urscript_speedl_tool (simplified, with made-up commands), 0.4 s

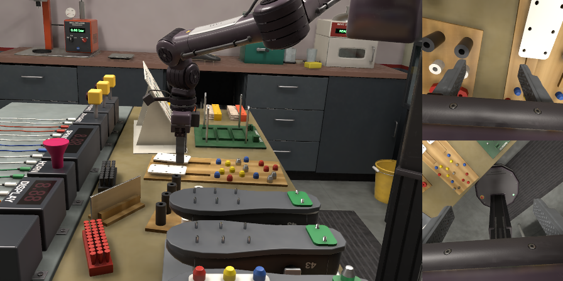R 225 -103 1370, 0 100 0, 58 0 81, 110. L -59 385 1035, 1 100 0, 1 0 100, 72. Base. Camera 487, 2 32 95, 100 -5 0

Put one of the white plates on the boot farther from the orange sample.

right: speedl(in_tool([0.001, 0.001, 0.000, 0.00, 0.00, 0.00]), a=5)
right: rq_move(0)
left: speedl(in_tool([0.088, 0.155, 0.072, 0.00, 0.01, 0.04]), a=5)
left: rq_move(89)
set_base([0.000, 0.000, 0.000])
